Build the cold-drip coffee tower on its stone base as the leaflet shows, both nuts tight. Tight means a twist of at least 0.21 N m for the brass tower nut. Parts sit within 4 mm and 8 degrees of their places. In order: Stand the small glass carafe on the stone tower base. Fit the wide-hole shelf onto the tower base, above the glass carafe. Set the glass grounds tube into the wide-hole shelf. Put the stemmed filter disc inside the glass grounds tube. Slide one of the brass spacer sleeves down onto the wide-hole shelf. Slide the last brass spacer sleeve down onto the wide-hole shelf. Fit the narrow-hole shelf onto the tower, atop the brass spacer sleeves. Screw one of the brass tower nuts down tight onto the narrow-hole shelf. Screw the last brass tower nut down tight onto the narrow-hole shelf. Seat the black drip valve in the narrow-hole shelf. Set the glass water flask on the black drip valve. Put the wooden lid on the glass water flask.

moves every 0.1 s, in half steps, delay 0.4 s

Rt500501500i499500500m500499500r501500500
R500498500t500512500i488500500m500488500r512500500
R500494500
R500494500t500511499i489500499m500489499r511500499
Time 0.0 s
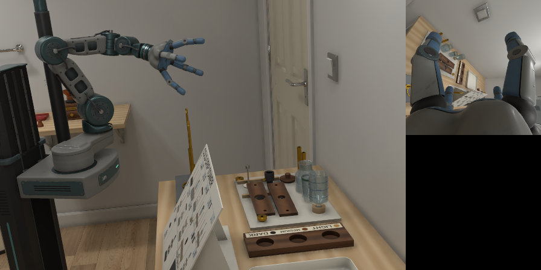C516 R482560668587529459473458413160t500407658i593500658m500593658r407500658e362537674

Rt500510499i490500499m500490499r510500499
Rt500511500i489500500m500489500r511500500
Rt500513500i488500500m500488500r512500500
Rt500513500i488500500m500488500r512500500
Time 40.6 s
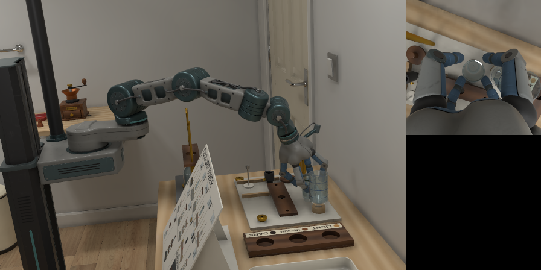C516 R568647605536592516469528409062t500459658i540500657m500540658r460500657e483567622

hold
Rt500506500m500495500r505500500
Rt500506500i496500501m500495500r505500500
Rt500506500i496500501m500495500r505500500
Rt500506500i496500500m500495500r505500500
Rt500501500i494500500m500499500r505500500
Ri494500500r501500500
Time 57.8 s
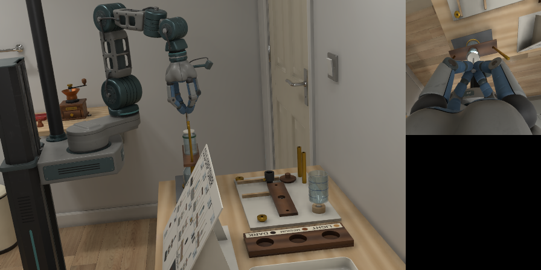C516 R476590642507600499419505442009t500486657i514500657m500514657r486500657e415515687

R500532500
R500530500
R500532500
R500532500
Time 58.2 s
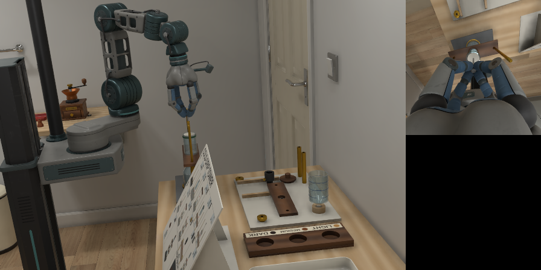C516 R476594642506600499419505442009t500486657i514500657m500514657r486500657e416515686

R500532500
R498528500
R498528500
R500522500
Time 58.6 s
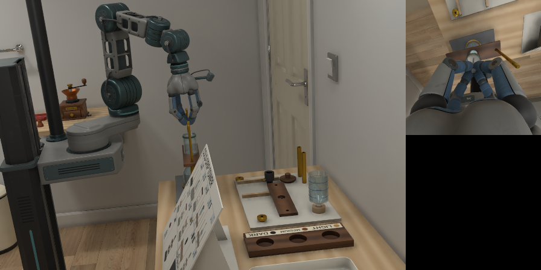C516 R476601642506600499419505442009t500486657i514500657m500514657r486500657e418515685

R500516500
hold
hold
hold
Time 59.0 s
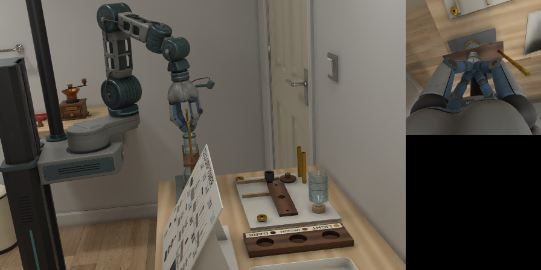C516 R476607642506600499419505442009t500486657i514500657m500514657r486500657e419515684

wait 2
Rt500503498i494500497m500494497r506500496
R500498498t500501500i499500500m500499500r500500499
Rt500498500i502500500m500502500r498500500
R500496500t500496500i504500500m500504500r496500500
R500486500
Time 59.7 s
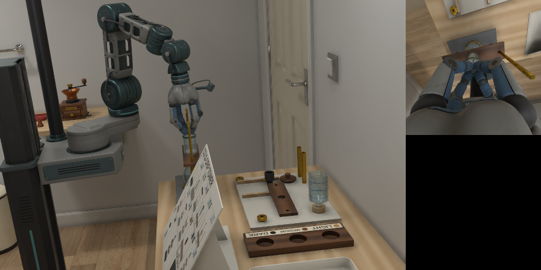C516 R476608642506600499419505442009t500486657i514500657m500514657r486500657e420515684

R500476500
R500468500i502500500m500502500r498500500
R500466500t500499500
R500478500
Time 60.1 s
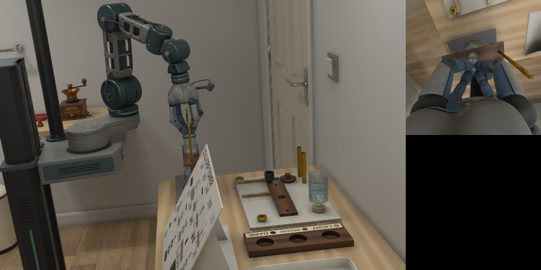C516 R476608642506600499419505442015t500483657i517500657m500517658r483500657e420515684

R500492500
hold
hold
hold
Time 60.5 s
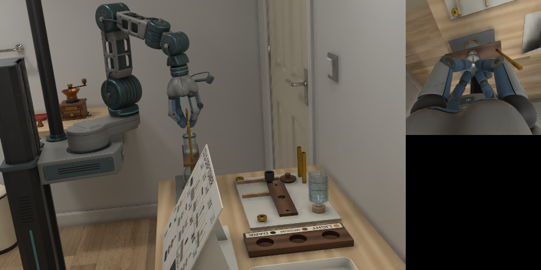C516 R476601642507600499419505442019t500481657i519500657m500519658r481500657e418515685

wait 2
R518498501t500495500i505500500m500505500r495500500
R540494503500500498500
R566496504500498494500
R586500504498496486500
R598506505497494476500
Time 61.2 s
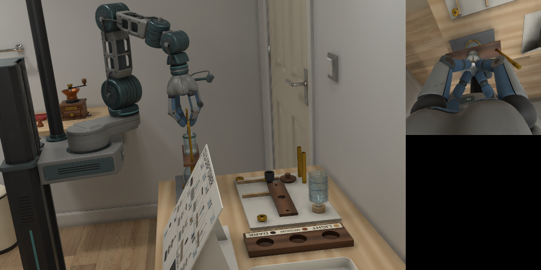C516 R476601642506600499419505442019t500481657i519500657m500519658r481500657e418515685

R602510507497494468500
R602514509497496464500e524510493
R604518511495496464500
R600526513495494468500
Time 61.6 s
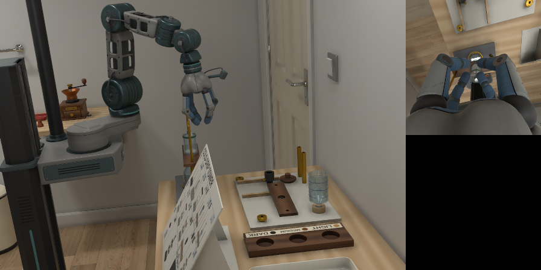C516 R491600643513599499420509440029t500476657i524500657m500524658r476500657e423515681

R600534515497494476500
R598542517498494488500
R595546521500494500500
R597546521502494512500
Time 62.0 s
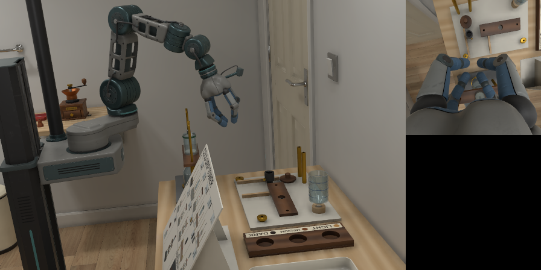C516 R513604645535594497426525437029t500476657i524500657m500524658r476500657e430517679

R597544521501494518500
R599542521499494518500
R599540521499494518500
R599538521500496514500
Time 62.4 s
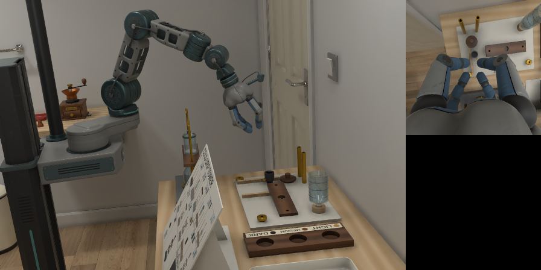C516 R533612649539592498430528434029t500476657i524500657m500524658r476500657e444522674

R598536519500496508500
R584530516
R566526514
R540524507500498496500
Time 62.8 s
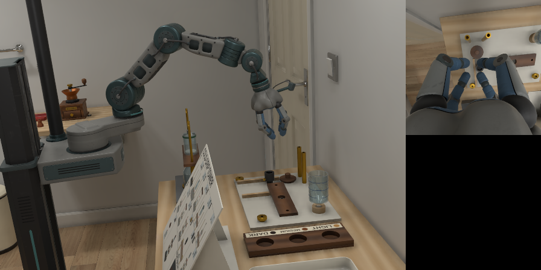C516 R554621654525597500430518431029t500476657i524500657m500524658r476500657e467535669

R518522503
hold
R502502500
hold
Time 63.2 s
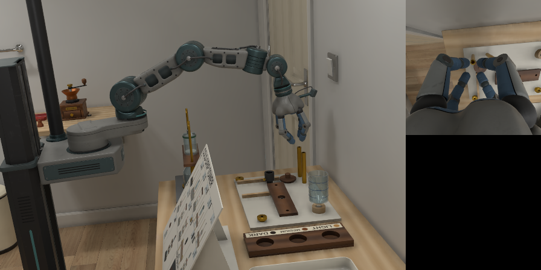C516 R569628657522597500430516430029t500476657i524500657m500524658r476500657e483551665

R500500500
hold
hold
hold
R500514498
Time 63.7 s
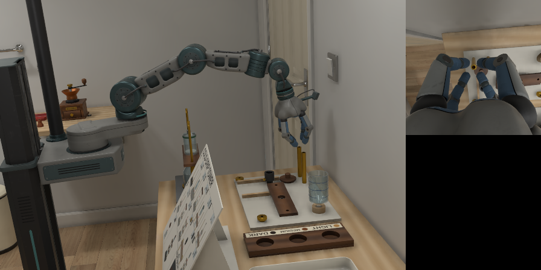C516 R570630657524597500431517430029t500476657i524500657m500524658r476500657e485554665

R498532498
R498546498
R498550500500500498500e504522506
R500544500
R500534502
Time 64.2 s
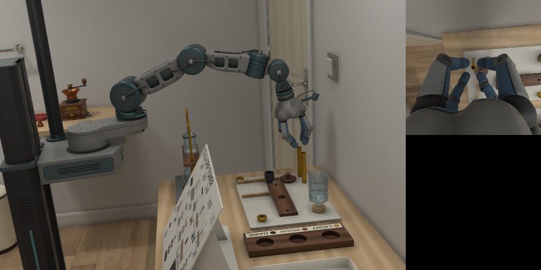C516 R570632657524597500431517429029t500476657i524500657m500524658r476500657e485554665

R500520500
hold
hold
hold
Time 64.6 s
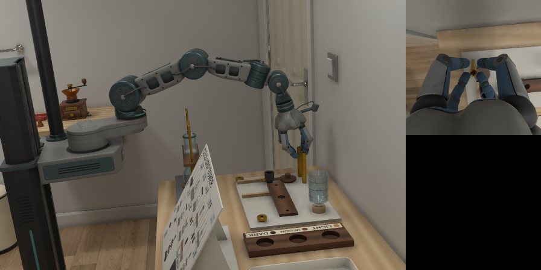C516 R570641657525597500431517430029t500476657i524500657m500524658r476500657e485558666

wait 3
Rt500504500i495500500m500495500r505500500
hold
Rt500504500i495500500m500495500
Rt500504500i495500500m500494500r505500500
Rt500504500i495500500m500494500r505500500
Rt500504500i495500500m500494500r505500500
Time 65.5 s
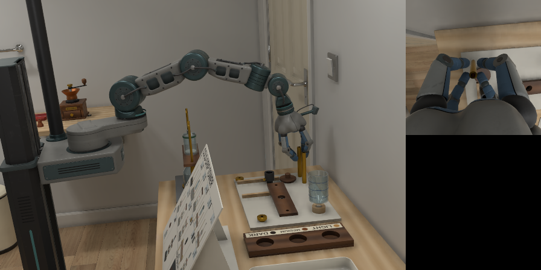C516 R570643657525597500431518430028t500477657i523500657m500523658r476500657e486559666

Rt500504500i495500500m500494500r505500500
Rt500502500i499500500m500499499r505500500
Rt500502499i496500498m500495497r504500498
Rt500505497i491500495m500490495r508500495
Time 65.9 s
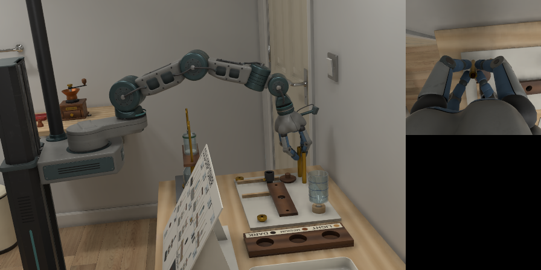C516 R570643657525597500431518430016t500482657i517500658m500517658r483500657e486559666

Rt500506497i488500494m500488494r510500494
Rt500505497i491500495m500491495r508500495
R500494500
R500486500
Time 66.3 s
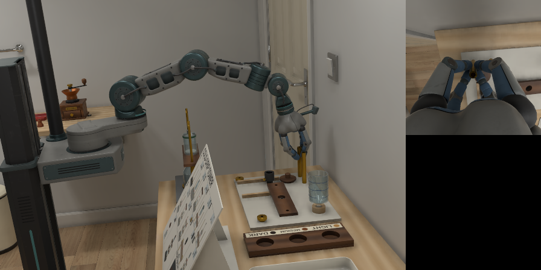C516 R570643657525597500431518430012t500484658i516500658m500515658r485500658e486559666

R500478500
R500472500m500491496r509500496
R500470500i491500496
R500468500t500506497i490500495m500489495r510500495
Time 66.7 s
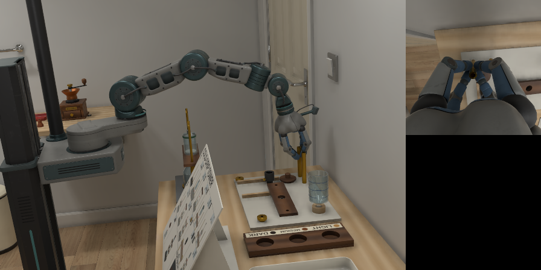C516 R570643657525597500431517430010t500484657i514500657m500513657r486500657e486559666

R500474500i488500494m500488494r511500494
hold
R500498500
hold
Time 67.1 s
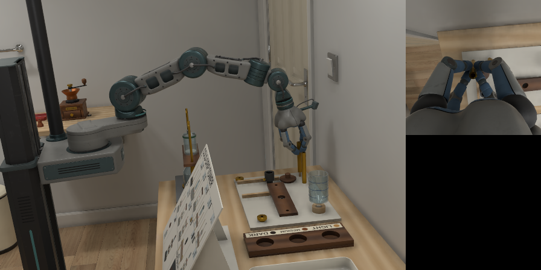C516 R570638657525597500431517430010t500484657i514500657m500513657r486500657e485556666

hold
hold
hold
hold
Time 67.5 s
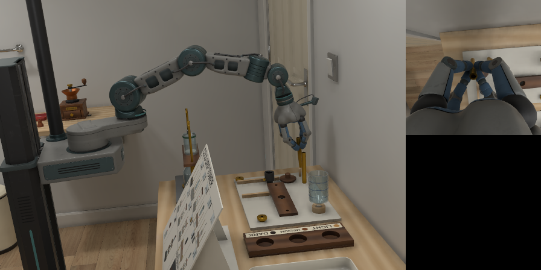C516 R570635657525597500431518429009t500485656i514500657m500513657r486500657e484555666

R484484500
R464466501
R440446504
R424436506
R414430506
R410428505
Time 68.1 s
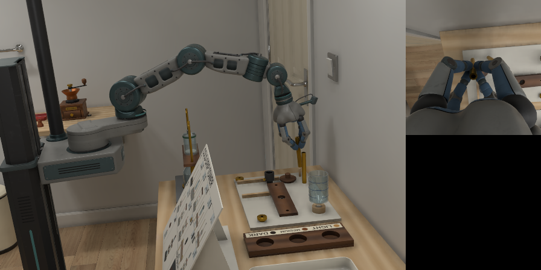C516 R568633657525597500431518430009t500485656i514500657m500513657r486500657e484554666

R408428505
R408428505
R410426505
R412424505500500504500
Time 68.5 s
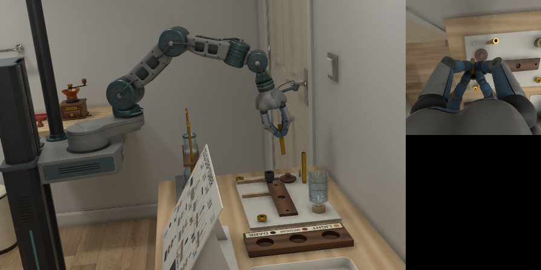C516 R552620658526597500431518430009t500485656i514500657m500513657r486500657e470538670

R416422506500498506500
R418420506500498506500
R418422506498496508500
R414426506498496508500
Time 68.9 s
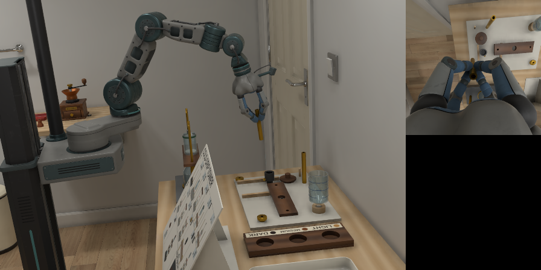C516 R534605659526597500431518429009t500485656i514500657m500513657r486500657e452525675

R408434507500496508500
R400444507500496506500
R396450507498498506500
R396454507498500506500
